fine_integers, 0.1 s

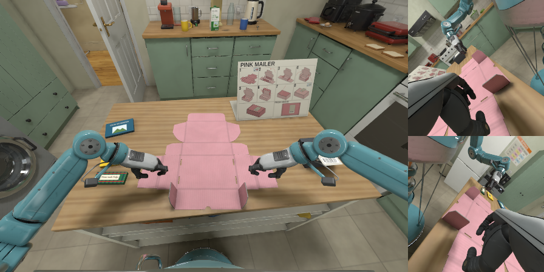R 384 -205 890, 1 7 -100, 14 99 7, 19, tips 17 23 106, 17 68 107, 6 45 72. L 383 176 889, 2 -7 -100, -15 99 -7, 18, tips 17 -23 107, 17 -68 108, 6 -44 74. Base. Head 0 49. Camera 140 0 1378, 66 0 -75, 0 -100 0
38386,-20492,89013,2247,31234,1076,1919,1652,2252,10638,1713,6843,10740,629,4498,7195,38331,17615,88948,-2305,31135,-1085,1846,1694,-2256,10676,1733,-6831,10777,642,-4373,7367,0,0,0,2,8490

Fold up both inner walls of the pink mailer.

41635,-23706,87459,2709,31245,1304,2469,1635,1864,10628,1664,7293,10739,629,4389,7427,41571,20853,87416,-2640,31174,-1323,2376,1588,-1940,10650,1638,-7270,10768,641,-4401,7361,-6,-3,-1,1,8490
